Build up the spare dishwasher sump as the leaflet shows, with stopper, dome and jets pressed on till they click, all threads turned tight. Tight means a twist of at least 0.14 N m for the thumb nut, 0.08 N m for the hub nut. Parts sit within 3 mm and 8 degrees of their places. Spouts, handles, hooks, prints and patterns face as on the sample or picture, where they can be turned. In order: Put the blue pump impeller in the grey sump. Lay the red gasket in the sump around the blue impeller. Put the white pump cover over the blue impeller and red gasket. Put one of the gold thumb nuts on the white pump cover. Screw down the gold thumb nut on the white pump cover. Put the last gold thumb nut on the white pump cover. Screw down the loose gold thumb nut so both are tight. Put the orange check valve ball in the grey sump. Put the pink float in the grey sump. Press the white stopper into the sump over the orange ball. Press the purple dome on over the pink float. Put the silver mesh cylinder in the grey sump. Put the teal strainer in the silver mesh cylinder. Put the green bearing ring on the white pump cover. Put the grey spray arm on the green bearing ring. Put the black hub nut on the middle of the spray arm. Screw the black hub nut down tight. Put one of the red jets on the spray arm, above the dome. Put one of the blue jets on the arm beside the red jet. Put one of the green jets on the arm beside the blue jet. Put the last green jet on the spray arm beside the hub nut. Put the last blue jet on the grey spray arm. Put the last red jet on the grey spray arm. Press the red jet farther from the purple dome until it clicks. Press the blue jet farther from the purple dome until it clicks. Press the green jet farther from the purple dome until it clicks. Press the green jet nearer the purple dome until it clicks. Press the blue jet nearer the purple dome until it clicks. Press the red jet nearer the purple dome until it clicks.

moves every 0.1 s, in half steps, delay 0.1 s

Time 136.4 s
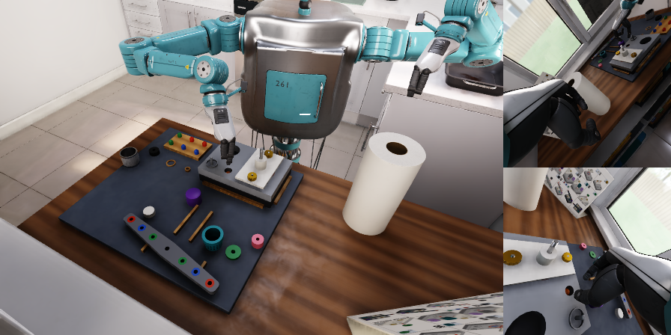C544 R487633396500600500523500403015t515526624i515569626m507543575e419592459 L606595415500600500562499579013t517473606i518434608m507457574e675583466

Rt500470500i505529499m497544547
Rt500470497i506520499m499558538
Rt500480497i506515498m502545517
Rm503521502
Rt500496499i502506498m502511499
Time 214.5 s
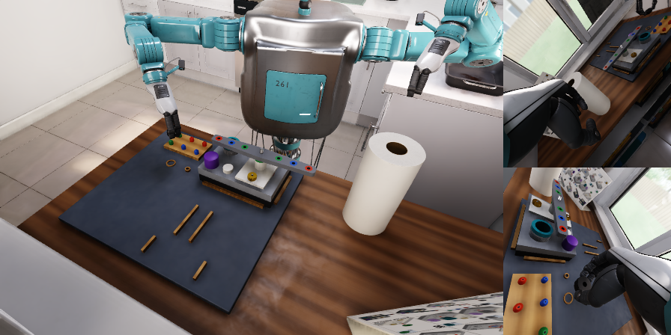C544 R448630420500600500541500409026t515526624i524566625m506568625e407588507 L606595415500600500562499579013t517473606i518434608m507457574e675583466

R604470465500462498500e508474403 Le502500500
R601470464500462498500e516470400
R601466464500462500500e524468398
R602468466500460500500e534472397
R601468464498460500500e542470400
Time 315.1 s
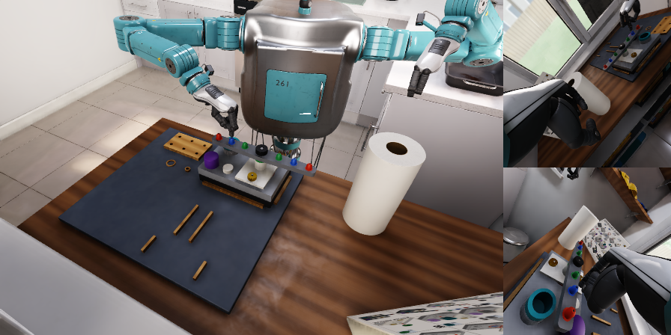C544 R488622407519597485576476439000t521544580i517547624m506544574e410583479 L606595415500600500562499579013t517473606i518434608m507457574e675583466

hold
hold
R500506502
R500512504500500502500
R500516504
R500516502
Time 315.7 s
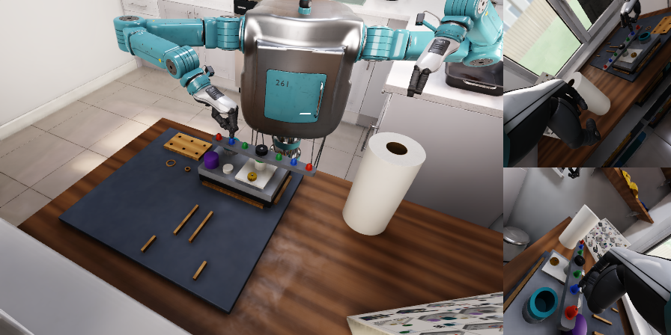C544 R488624408518597485576476439000t521544580i517548624m506544574e410584479 L606595415500600500562499579013t517473606i518434608m507457574e675583466

R500516500
R500518500
R500520500
R498522502
R498522502
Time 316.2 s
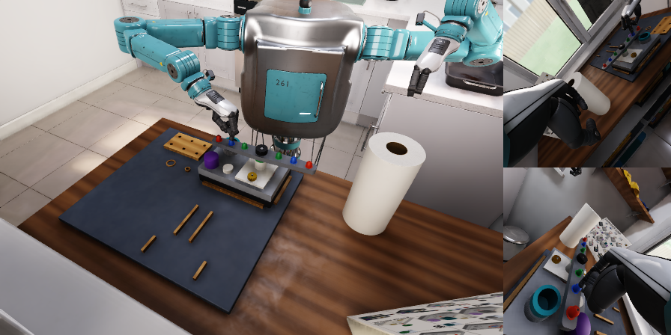C544 R489626407519597484576475439000t521544580i518546624m506544574e410585480 L607595416500600500562500579013t517473606i518434608m507457574e675583466

hold
Ri499502501
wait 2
R498510500i499503501
R498498500
R498486500i499503501
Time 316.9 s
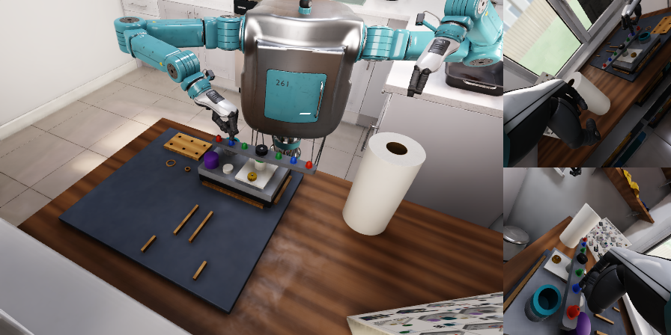C544 R488626408519597485576476439000t521544580i517547624m506544574e410585480 L606595416500600501562499579013t517473606i518434608m507457574e675583466

R496478502
R479478508
R461486515i500499500
R455496516
R463500513
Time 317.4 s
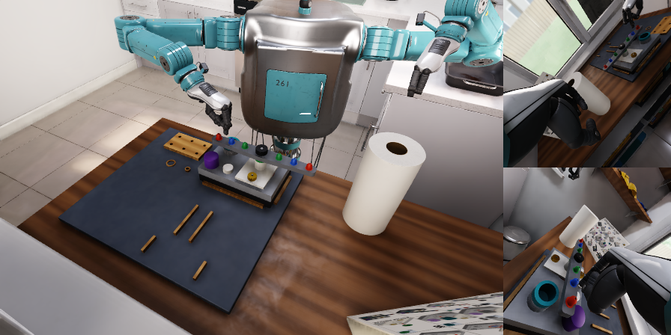C544 R482622410519597485576476439000t521544580i517548625m506544574e408585486 L606595416500600500562500579013t517473606i518434608m507457574e675583466

R479502508
hold
hold
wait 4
R500506504
R501514508
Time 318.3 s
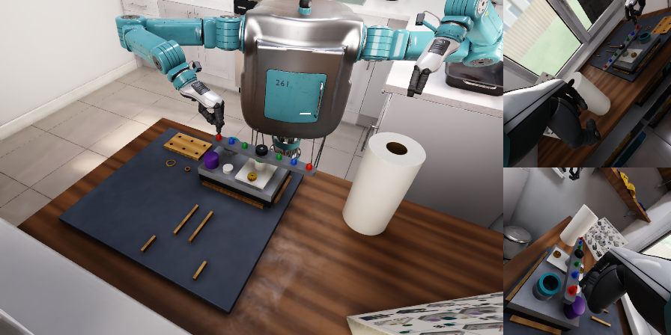C544 R479622411518597485576476439000t521544580i517548625m506544574e408585489 L606595415500600500562499579013t517473606i518434608m507457574e675583466

R498518506500500498500
R498516502
R500518500
R500518500
R500520500i500499500
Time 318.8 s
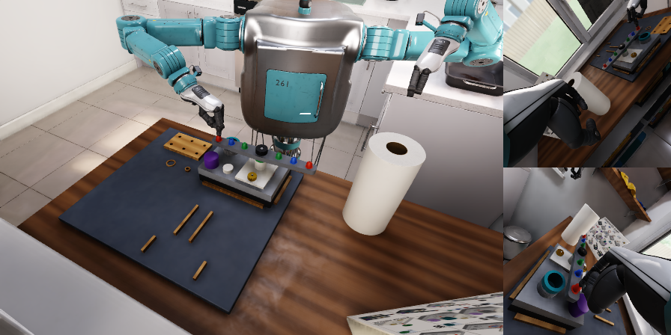C544 R479626412519597485575475439000t521544580i517548625m506544574e407587490 L606595415500600500562499579013t517473606i518434608m507457574e675583466

R500522500
R500520500
R498520500502500502500i500502501
R498518502
R498518502
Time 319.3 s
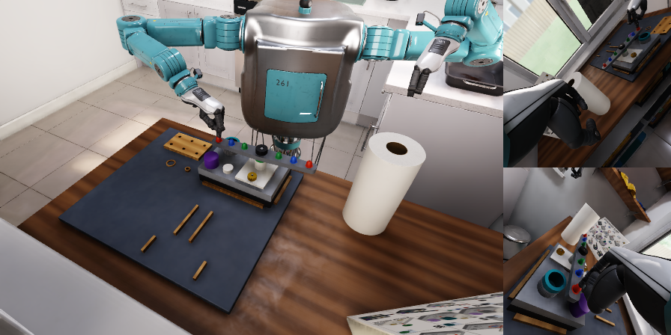C544 R479627412520597484575474439000t521544580i518546624m506544574e407587490 L607595416500600500562500579013t517473606i518434608m507457574e675583466

Ri499503501
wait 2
R498508500
R498498500i499503501
R500490500i499503501
R500484500
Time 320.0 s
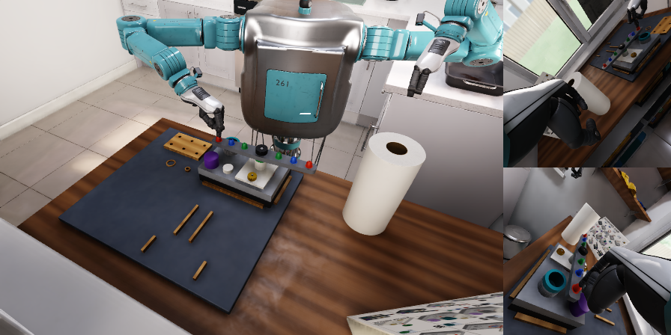C544 R479626412519597485575475439000t521544580i517548625m506544574e407587490 L606595415500600501562499579013t517473606i518434608m507457574e675583466

R502480496
R501480492i500499500
R502486494
hold
Ri500499500
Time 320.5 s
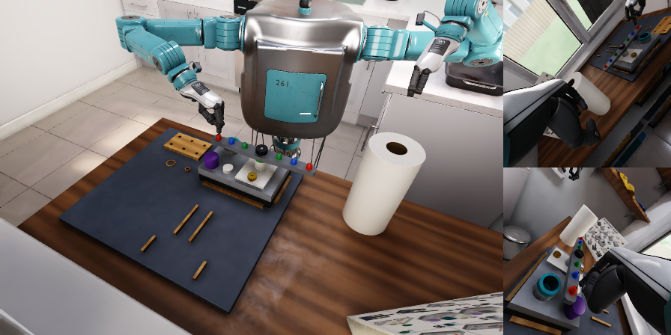C544 R479622411519597485576476439000t521544580i517549625m506544574e408586489 L606595415500600500562499579013t517473606i518434608m507457574e675583466

hold
hold
hold
hold
R498508502
R497514506
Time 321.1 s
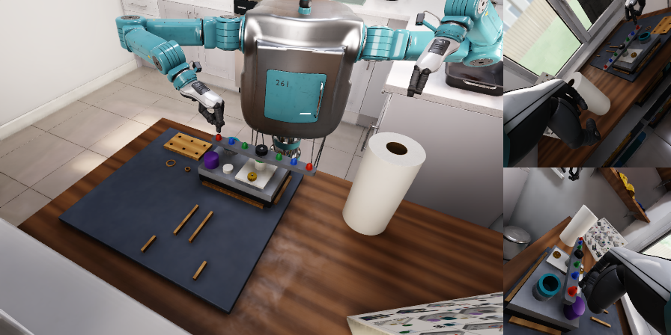C544 R479622411519597485576476439000t521544580i517547624m506544574e408586489 L606595415500600500562499579013t517473606i518434608m507457574e675583466

R497514506
R498510502
R500510500
R500510498
R500506500
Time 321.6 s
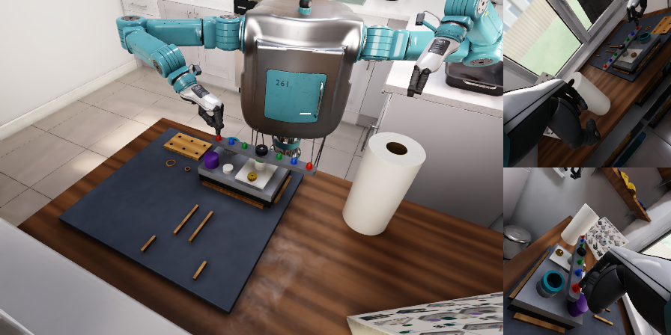C544 R479626412519597485576476439000t521544580i517547624m506544574e407587490 L606595415500600500562499579013t517473606i518434608m507457574e675583466

hold
R502500502
R502502504i500502501
hold
R500500502
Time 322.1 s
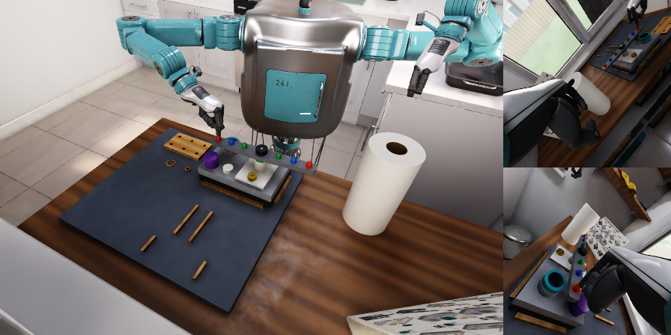C544 R479626412519597485576476439000t521544580i517547624m506544574e407587490 L606595415500600500562499579013t517473606i518434608m507457574e675583466

hold
hold
R500494500i499501500
R500486500
R502482496
R501484492i500499500
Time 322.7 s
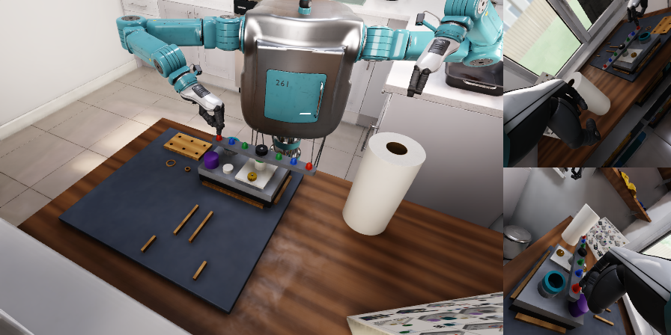C544 R479625413519597485576476439000t521544580i517548625m506544574e407587490 L606595415500600501562499579013t517473606i518434608m507457574e675583466

Ri500499500
hold
hold
hold
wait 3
R500482500
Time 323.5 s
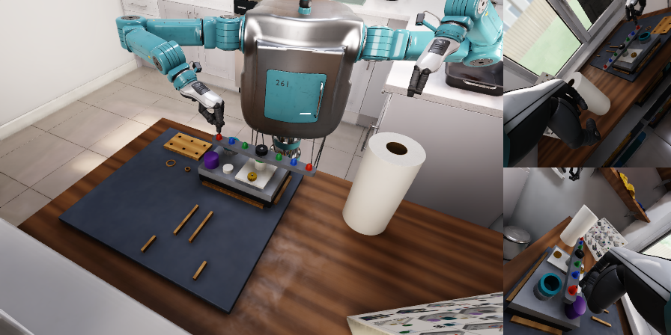C544 R479623412519597485576476439000t521544580i517548625m506544574e408586489 L606595415500600500562499579013t517473606i518434608m507457574e675583466

R496462502500500502500
R485444511507500507500
R472436522513500515500e502474502 Le500502500
R460436531516500519500
R457444534516500521500
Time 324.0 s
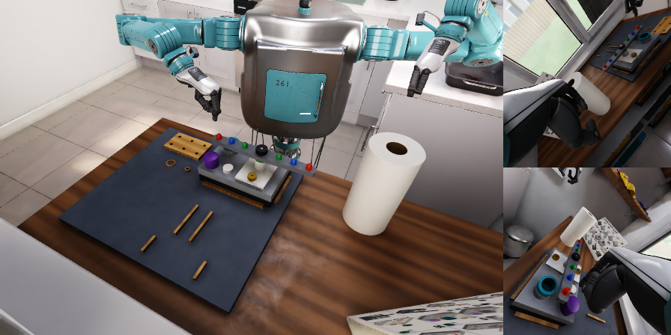C544 R475610415512599490577485438000t521544580i517548625m506543574e408581490 L606595415500600500562500579013t517473606i518434608m507457574e675583466

R464460527516500519500
R475474518511500513500
R489486509507500507500
hold
R500500500
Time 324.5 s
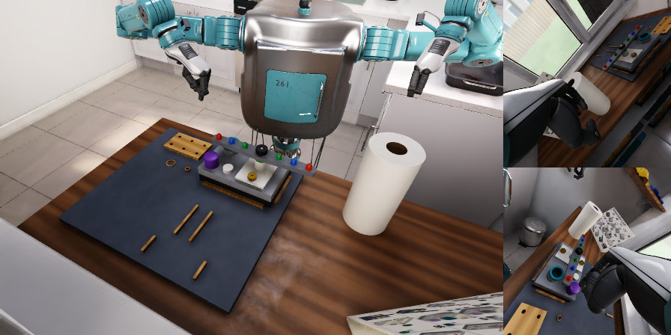C544 R468602421500600500578499437000t521544580i517548625m506543574e408579489 L606595415500600501562499579013t517473606i518434608m507457574e675583466

hold
hold
Rt500500502i500503501
Rt499498518i499517504m500501511
Rt497481538i500532504m499510531
Rt495458540i502549499m498539546
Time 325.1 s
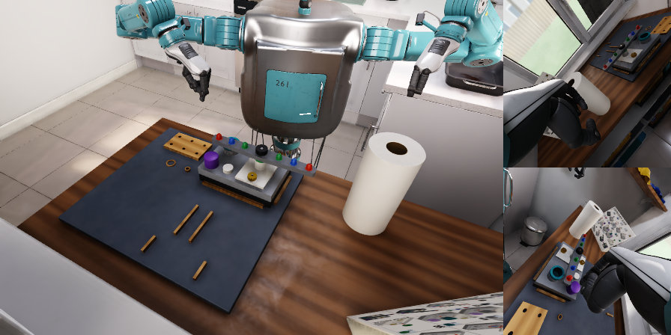C544 R468602421500600500578500437000t520544592i517558627m506543582e408579489 L606595415500600500562499579013t517473606i518434608m507457574e675583466

Rt496448524i504538498m499559537
Rt498463506i504528495m500544517
Rt499482498m500524502
Rt499494498m500511499
hold
